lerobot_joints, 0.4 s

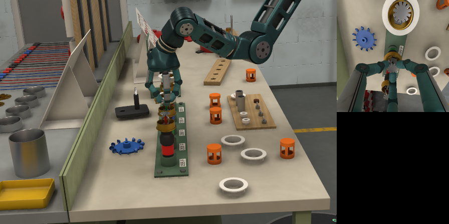R joints -34 33 90 -30 -95 -139, 524 232 166, 0 0 -100, -95 30 0, 21, tips 0 -18 151, 15 9 151, -17 10 152. Torso joints 696. Base. Camera 346 1665 668, 11 -93 -35, -99 -9 -7
{"j1.pos": -33.9, "j2.pos": 33.0, "j3.pos": 90.1, "j4.pos": -30.1, "j5.pos": -94.7, "j6.pos": -138.9, "grip.pos": 14, "thumb_x.pos": 0.0, "thumb_y.pos": -18.4, "thumb_z.pos": 151.5, "index_x.pos": 15.4, "index_y.pos": 8.9, "index_z.pos": 151.3, "middle_x.pos": -17.3, "middle_y.pos": 10.0, "middle_z.pos": 151.9, "t1.pos": 696.5, "forward.pos": 0.0, "left.pos": 0.0, "turn_left.pos": 0.0}

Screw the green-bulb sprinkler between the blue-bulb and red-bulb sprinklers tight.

{"j1.pos": -34.1, "j2.pos": 33.3, "j3.pos": 89.7, "j4.pos": -30.8, "j5.pos": -95.2, "j6.pos": -138.2, "grip.pos": 10, "thumb_x.pos": 0.0, "thumb_y.pos": -18.5, "thumb_z.pos": 151.5, "index_x.pos": 15.6, "index_y.pos": 9.0, "index_z.pos": 151.5, "middle_x.pos": -17.2, "middle_y.pos": 9.9, "middle_z.pos": 152.0, "t1.pos": 696.6, "forward.pos": 0.0, "left.pos": 0.0, "turn_left.pos": 0.0}
